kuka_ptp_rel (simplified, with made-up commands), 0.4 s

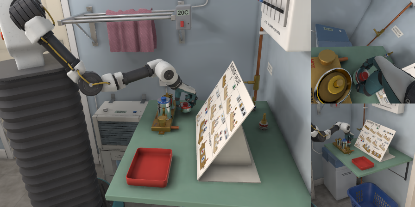R joints 25 13 73 18 -63 -10, 578 -324 38, 0 0 -100, 100 9 0, 44, tips 15 17 124, 24 76 125, 6 76 125, -10 42 56, -22 42 51. Torso joints 449. Base. Camera 28 -1309 592, 34 84 -43, 91 -41 -7

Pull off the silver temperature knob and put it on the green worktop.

PTP_REL {A1 0.11, A2 -0.33, A3 -2.28, A4 0.00, A5 2.10, A6 -0.65}
GRIP(29.1)
